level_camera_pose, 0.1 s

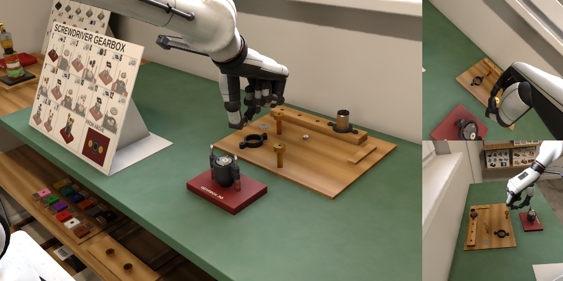R 38 443 858, 0 100 2, 57 -2 82, 0, tips 24 52 155, 26 79 157, 10 64 89, -15 61 80, -31 59 72. Base. Camera 566, -4 49 87, 100 8 0
R510611465500600502557498582000t500500500i500500500m500500500r500500500l500500500 B500500500

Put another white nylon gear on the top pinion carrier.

R503611457500600501568499573000t502509496i501493496l501500500
